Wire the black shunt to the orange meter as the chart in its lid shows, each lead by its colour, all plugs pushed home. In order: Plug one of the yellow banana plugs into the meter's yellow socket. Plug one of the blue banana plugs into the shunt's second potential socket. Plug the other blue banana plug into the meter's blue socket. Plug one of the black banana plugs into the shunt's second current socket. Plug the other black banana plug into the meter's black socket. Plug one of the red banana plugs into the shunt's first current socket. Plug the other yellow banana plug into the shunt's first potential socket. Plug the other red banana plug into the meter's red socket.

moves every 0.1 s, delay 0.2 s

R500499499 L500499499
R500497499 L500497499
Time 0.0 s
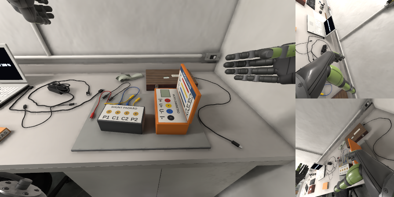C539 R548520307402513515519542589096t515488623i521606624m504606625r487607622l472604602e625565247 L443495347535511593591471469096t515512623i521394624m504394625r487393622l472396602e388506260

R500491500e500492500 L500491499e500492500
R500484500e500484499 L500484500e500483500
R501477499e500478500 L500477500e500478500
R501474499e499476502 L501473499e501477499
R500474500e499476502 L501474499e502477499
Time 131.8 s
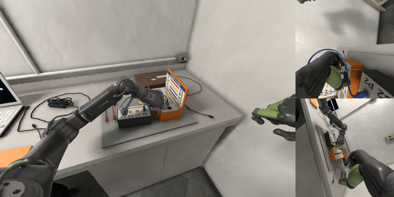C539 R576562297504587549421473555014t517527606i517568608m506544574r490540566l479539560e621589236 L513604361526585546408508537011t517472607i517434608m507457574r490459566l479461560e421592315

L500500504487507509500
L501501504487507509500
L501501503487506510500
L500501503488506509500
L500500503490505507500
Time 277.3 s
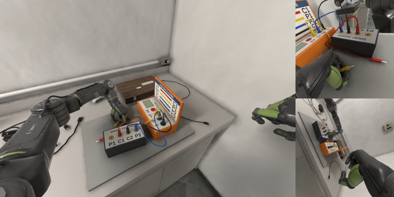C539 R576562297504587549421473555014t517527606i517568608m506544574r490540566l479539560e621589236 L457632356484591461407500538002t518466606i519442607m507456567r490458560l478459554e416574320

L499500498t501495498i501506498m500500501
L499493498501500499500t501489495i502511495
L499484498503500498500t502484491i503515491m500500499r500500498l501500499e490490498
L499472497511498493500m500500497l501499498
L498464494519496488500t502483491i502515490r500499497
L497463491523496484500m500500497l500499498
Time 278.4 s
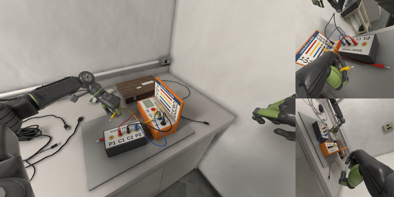C539 R577561297504587549421473555014t517527606i517568608m506544574r490540566l479539560e622589236 L457611353514599503407512535000t516464605i520444607m507455563r490458557l478458551e389564301

L499473479525504483500
L499475477526505485500
L500478475526506486500
L501482473526507487500e489486460
L502487473526506489500t504484491i502516490m500500499r500499499l500500499e491497461
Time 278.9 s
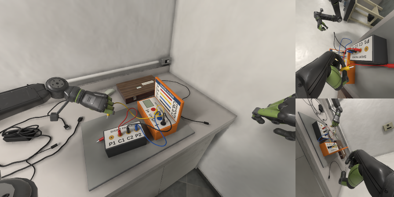C539 R577561297504587549421473555014t517527606i517568608m506544574r490540566l479539560e621589236 L458595345544577545415520548000t516464605i520444607m507455563r490458557l478458551e375554277

L502491474524505491500e493509464
L503497473521505493500e495515467
Re500500500 L506503470518504495500t503486493i502514492e498518468
L507507475512503497500t503488494i502512493e499516475
L505508486t503492497i501508496r499500499e500510489
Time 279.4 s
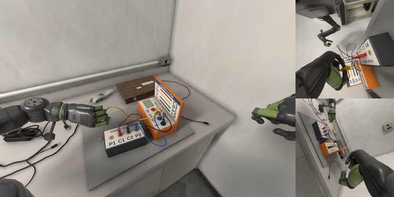C539 R577562298504587549421473555014t517527606i517568608m506544574r490540566l479539560e621589236 L459588331562540568423510564000t517465605i520444607m507455562r490457556l478458551e370554256

L503507495501501500500t502493497
L502503499
hold
hold
hold
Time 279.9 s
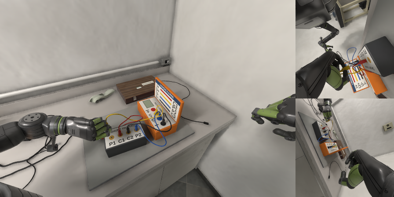C539 R577562298504587549421473555014t517527606i517568608m506544574r490540566l479539560e621590236 L461591325564530570425505566001t519465606i519443608m507455562r490457555l478458550e370559250

hold
hold
L501504500502500499500e501508500
L501510500504500498500e501517497
L501515501507500498500e503530494
L502518501507501498500e506541492
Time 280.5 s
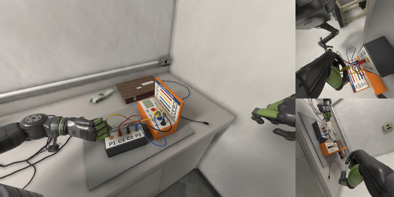C539 R577562298504587549421473555014t517527606i517568608m506544574r490540566l479539560e621589236 L462593325565528571425504566001t518465606i519443608m507455562r489457555l478458550e370560250

L503518500505501499500e507536493
L502516499503500499500t501491496i502510494e506524494
L501512499501500500500t501489495i502511493e504516495
L501508499t501493497i501508495e503511498
L500505500t501493497e502507499
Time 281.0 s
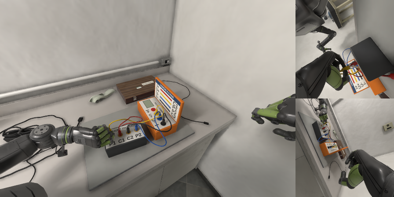C539 R577562298504587549421473555014t517527606i517568608m506544574r490540566l479539560e621589236 L463601325566520573426500567001t518465606i519443608m507455562r489457555l478458550e373577247

L500503500e502506498
L500501499e502506497
L500502499e503507499
L500502499e503507498
L500502500e503507498
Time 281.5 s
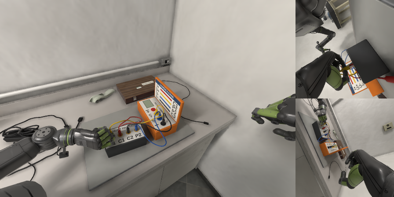C539 R577562298504587549421473555014t517527606i517568608m506544574r490540566l479539560e621589236 L463604325566520572426500567001t518466606i519444608m507455562r489457555l478458550e374582245

hold
hold
hold
hold
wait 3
L501500500
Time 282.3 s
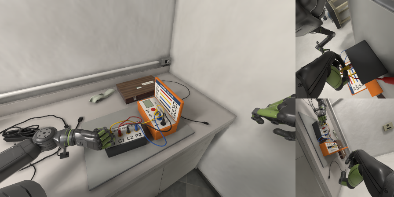C539 R577562298504587549421473555014t517527606i517568608m506544574r490540566l479539560e621590236 L463605325566520573426500567001t518466606i519444608m507455562r489457555l478458550e376584245

hold
hold
hold
Lt501490496i501510494e503507497
Li501511493e508519494
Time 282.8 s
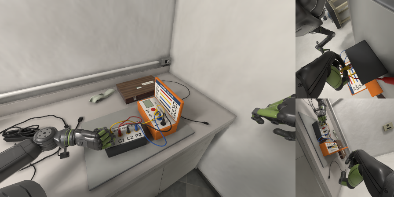C539 R577562298504587549421473555014t517527606i517568608m506544574r490540566l479539560e621589236 L463606326566520573426500567001t518466606i519444608m507455562r489457555l478458550e375584245

Le513527492
Le516530492
Le519531493
L500500501499500499500e518528495
L500502501498500498500e512517498
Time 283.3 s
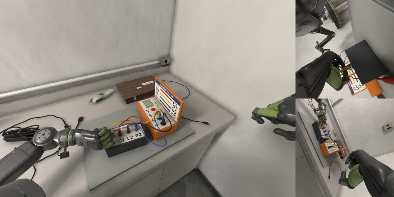C539 R577562298504587549421473555014t517527606i517568608m506544574r490540566l479539560e621589236 L463605325566520572426500567001t518465606i519444608m507455562r489457555l478458550e381594242

L500503501497500498500e510513499
L499504501496500498500t502487494i503512492e516520498
L499506501t503485492i503515490e520524498
L500506501t503483491i504516489e515517498
L500505501499500500500t503481489i504518487e510510499
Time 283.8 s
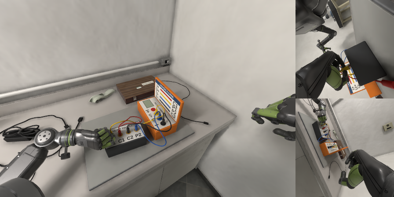C539 R577562298504587549421473555014t517527606i517568608m506544574r490540566l479539560e621589236 L462607326567521571426506567001t517465606i519444607m507455562r489457555l478458550e389606240

L500507501t504479488i505520486e509509499
L500508501t505479488i505521485e509509498
L499509501e507507498
L499509501
L499509501t505479487i505520486
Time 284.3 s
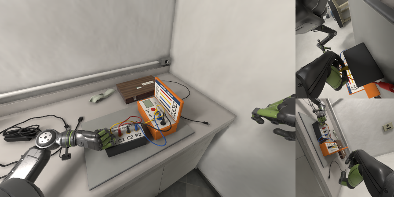C539 R577562298504587549421472555014t517527606i517568608m506544574r490540566l479539560e621590237 L462608326567521571426506567000t516464605i519444607m507455562r489457555l478458550e395613240

hold
hold
L500503501
L500501501e494494499
L500499501e491491499
L500498501e491492500
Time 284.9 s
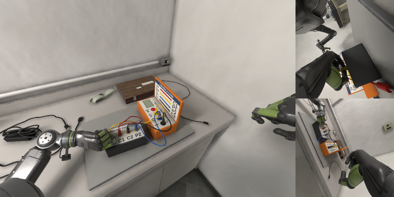C539 R577562298504587549421472555014t517527606i517568608m506544574r490540566l479539560e621589237 L462609326567522571426507567000t516464605i519444607m507455562r489457555l478458550e396614240

L500496501e492492500
L500495501e492492501
L500495500t502481489i504519488e495495501
Lt503479487i505521486e498498500
Lt502479487i505521485
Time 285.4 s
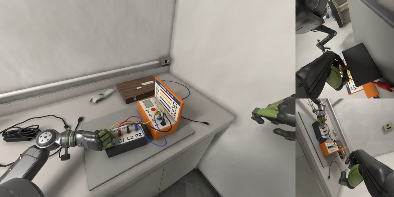C539 R577562298504587549421473555014t517527606i517568608m506544574r490540566l479539560e621589236 L462609326567522571426507567000t518464605i519444607m507455562r489457555l478458550e392609240

hold
L501499499
hold
hold
hold
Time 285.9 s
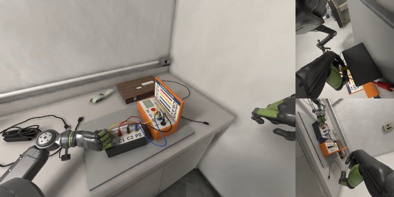C539 R577562297504587549421473555014t517527606i517568608m506544574r490540566l479539560e621589236 L462609326567521571426507567000t517464605i519444607m507455562r489457555l478458550e392609239

L500499499500500500500
hold
hold
hold
L500499499500500500500
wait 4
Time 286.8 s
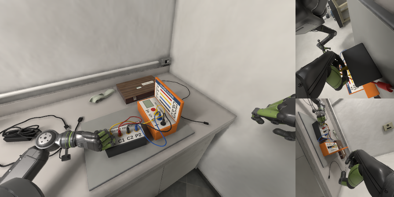C539 R577562297504587549421473555014t517527606i517568608m506544574r490540566l479539560e621590236 L462609325567521571426507567000t517464605i519444608m507455562r489457555l478458550e392609239

Lt501488493i503513492
Lt500499500i500502500
Lt500502500i500499500
Lt500504500i500497500
Lt500508501i499492499m500501502r500501502l500501501
Lt500508502i499491499m500501506r500501504l500501503
Lt500503501i499494500m500500507r500502507l501502506
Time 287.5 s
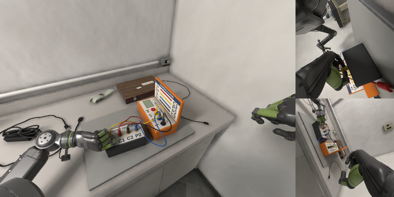C539 R577562298504587549421473555014t517527606i517568608m506544574r490540566l479539560e621590236 L462609325567521571426507567005t517468605i518441608m507455562r489457555l478458550e392609239

Li500498500m500500506r500500505l501500504
L497498498i500501500m500500506r500500502l501500502
L492495494i500501500r500500502l500500502e491488493
L488493491495496498500e484477486
L484494491486490493500m500500501r500500502e487477478
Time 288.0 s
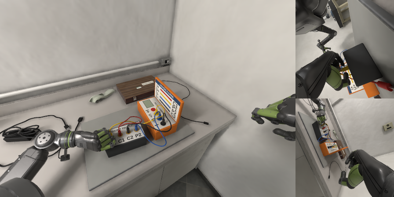C539 R577562298504587549421473555014t517527606i517568608m506544574r490540566l479539560e621590236 L461608325567521571426507567012t517472607i517434608m507456572r490458562l478460556e391609239

L484496494479486488500r500500502l501500502e492479476
L487498497476484486500e493480478
L490499500476483487500e496484481
L491500502477483487500r500501501l500501501e500489483
L491500504477483487500
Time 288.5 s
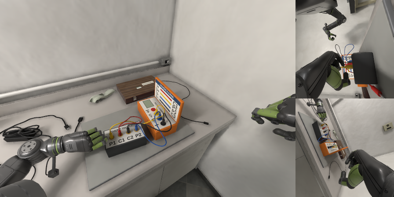C539 R577562298504587549421473555014t517527606i517568608m506544574r490540566l479539560e621589236 L453607322555536575418539542012t517472607i517434608m507456574r490459565l479460559e385597229

L491501504476483487500
L491502505476483487500
L492502506477484487500
L493502506477484487500
L493503507477483487500
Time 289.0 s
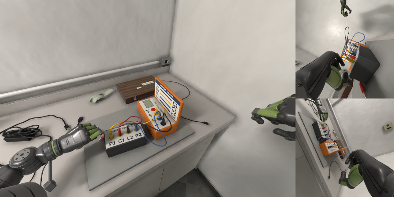C539 R577562298504587549421473555014t517527606i517568608m506544574r490540566l479539560e621590236 L448608324544556570424565496012t517472607i517434608m507456574r490460566l478461560e384589222

L493504507476483487500
L494504507476483487500e487474512
L494505508477483487500
L494505508477483487500
L494506507476484487500e485455533
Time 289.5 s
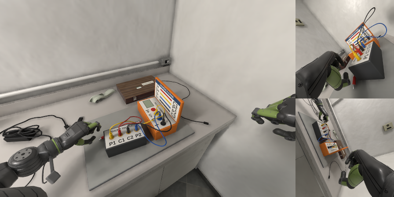C539 R577562298504587549421473555014t517527606i517568608m506544574r490540566l479539560e621590236 L443612328541575551455566440012t517472607i517434608m507456574r490460566l478461560e377576225

L495507507476484487500e488454539
L497507508477483487500e493455541
L498509507476483487500e498460543
L498513506477484488500e501470539
L498519506480486489500e503483536
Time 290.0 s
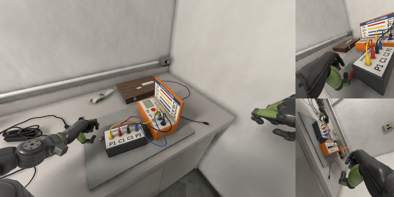C539 R577562298504587549421473555014t517527606i517568608m506544574r490540566l479539560e621590236 L441617331549583528492536407012t517472607i517434608m507456574r490460566l478461560e370553243

L499519505486490492500e503492530
L501515503493495497500e502500520
L501509500e501503510
Le500502502
hold
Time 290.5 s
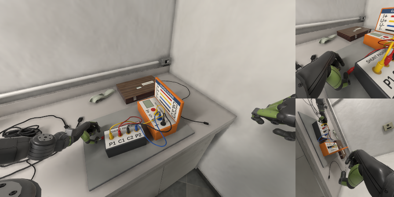C539 R577562297504587549421473555014t517527606i517568608m506544574r490540566l479539560e621589236 L441625334557581516514509401012t517472607i517434608m507456574r490460566l478461560e371545261

hold
hold
hold
L501500500
L503501500
L504502500
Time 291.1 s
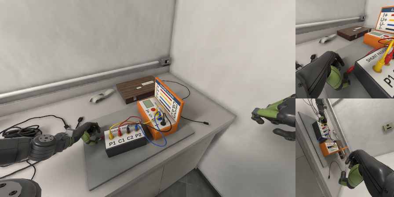C539 R577562297504587549421473555014t517527606i517568608m506544574r490540566l479539560e621589236 L441626334556581516514510401012t517472607i517434608m507456574r490460566l478461560e371545261

L505503500e501501508
L505503500e501501508
L505503500e501503507
L504502500e501502506
L504503500e501502507
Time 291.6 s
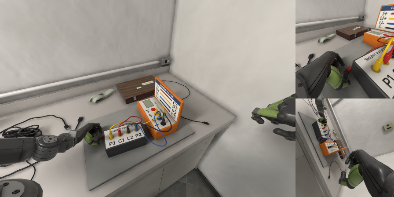C539 R577562297504587549421473555014t517527606i517568608m506544574r490540566l479539560e621589236 L443627334556581516514510401012t517472607i517434608m507456574r490460566l478461560e372546264

L503503500e501502506
L502503500e501501506
L502503499
L502504499500500499500
L501504499
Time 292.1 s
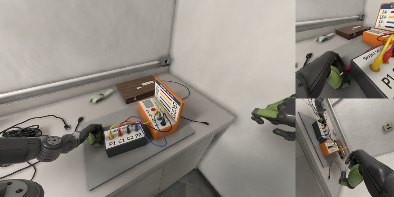C539 R577562297504587549421473555014t517527606i517568608m506544574r490540566l479539560e621590236 L444630334556581516514510401012t517472607i517434608m507456574r490460566l478461560e372548268

L501503499
L501503499
L501504499
L501499499
L501498500
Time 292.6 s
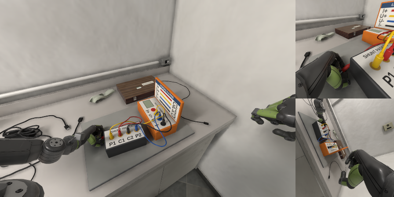C539 R577562298504587549421473555014t517527606i517568608m506544574r490540566l479539560e621590236 L445632335557581516514510401011t518472606i517434608m507456574r490460566l478461560e373549269

hold
hold
L500499499
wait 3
L500498500t500495500i500505500
hold
Li501505500
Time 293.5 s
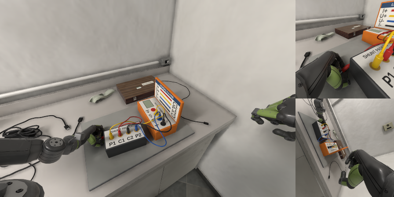C539 R577562297504587549421473555014t517527606i517568608m506544574r490540566l479539560e621590236 L445632334557581516514509401011t517472607i517434608m507456574r490460566l478461560e372549269

Li500505500
Lt500499500i500505500
Lt500502499i500501499
Lt501498498i501503498m500500499r500500499l501500499
Lt501494496i501505496m500500497r500500497l501500497
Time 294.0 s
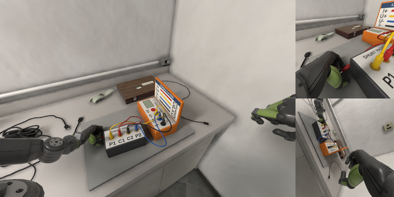C539 R577562297504587549421473555014t517527606i517568608m506544574r490540566l479539560e621590236 L445632335557581516514509401004t517468607i518441609m507456574r490460566l478461560e372549269

Lt501492496i501507496
Lm500500497r500500497l501499497
Lt501492498i502508497m500500497r500500497l501499497
Lt501493498m500500497
Lm500500497r500500497l500500498
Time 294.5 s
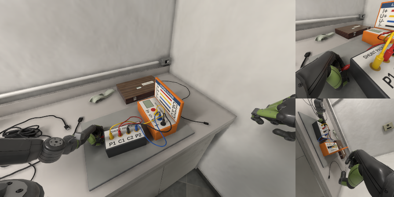C539 R577562297504587549421473555014t517527606i517568608m506544574r490540566l479539560e621590236 L445632335557581516514509401001t518466605i519443606m507456570r490460562l479461556e372549269

Lt501491496i500509496m500500497r500499497l500500498
hold
L499497500i501509496m500500497r500499498l500499498
L496495503500499500500
L490495509500496501500
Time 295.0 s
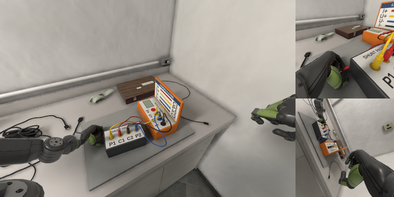C539 R577562297504587549421473555014t517527606i517568608m506544574r490540566l479539560e621590236 L445632335557581516514509401001t517465606i518443608m507456566r490459558l479460553e372549269

L485496513500494501500t502491496m500499499r500499499l500499499
L483497516501493500500
L484498516501492500500
L485500516500492500500
L488502512500493500500
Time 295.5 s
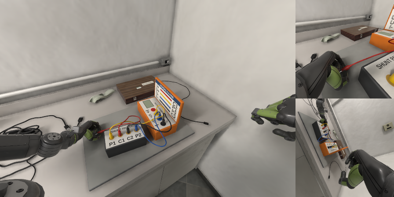C539 R577562297504587549421473555014t517527606i517568608m506544574r490540566l479539560e621590236 L438630342555581521523510403001t517466606i519443608m507455563r490458557l478459551e372548268

L493504506
L498504501t501494498i501506497
L501502499t500499499i500502499
Lt500502500i500499500
Lt500504500i500497500
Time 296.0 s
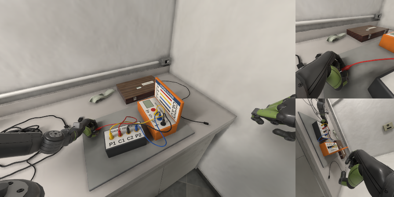C539 R577562297504587549421473555014t517527606i517568608m506544574r490540566l479539560e621590236 L434632346553581525530510405001t517466606i518443608m507455563r490458557l478459551e373549270

L500499499t500506501i499492500m500500501r500500501l500500501
Lt500509501i499489499m500501505r500501502l500500503
Lt500509501i499493499m500500506r500502506l500501503
Lt500508501m500500506r500500504l501502505
Lt500506500m499500506r500500503l500501503
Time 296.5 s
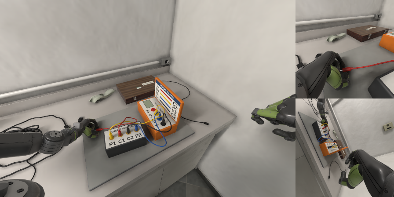C539 R577562297504587549421473555014t517527606i517568608m506544574r490540566l479539560e621590236 L434632346553581525530510405011t517471606i518435608m507456565r490458558l478459552e373549270

Lr500500502
Lt500502500m500501503r500500502l500500502
Lr500500502
Lt499500501m500500501r500500502
Lt499499501l501500501
Lr500500502
